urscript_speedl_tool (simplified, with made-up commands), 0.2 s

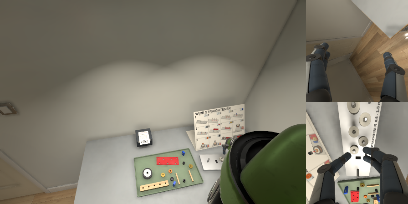R 488 886 513, 1 100 0, 12 0 -99, 28, tips 0 -23 146, 12 22 147, -12 22 146. L -428 734 91, -48 67 56, 44 74 -51, 126, tips 0 75 145, 12 -74 147, -12 -74 147. Base. Camera 1771, 0 63 77, 100 0 0

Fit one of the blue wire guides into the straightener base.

right: speedl(in_tool([-0.205, -0.076, 0.000, -0.01, 0.00, -0.33]), a=5)
right: rq_move(200)
right: set_thumb([0.000, 0.000, 0.000])
right: set_index([0.000, 0.000, 0.000])
right: set_middle([0.000, 0.000, 0.000])
left: speedl(in_tool([0.000, 0.000, 0.000, 0.00, 0.00, 0.00]), a=5)
left: rq_move(0)
left: set_thumb([0.000, 0.000, 0.000])
left: set_index([0.000, 0.000, 0.000])
left: set_middle([0.000, 0.000, 0.000])
set_base([0.000, 0.000, 0.00])
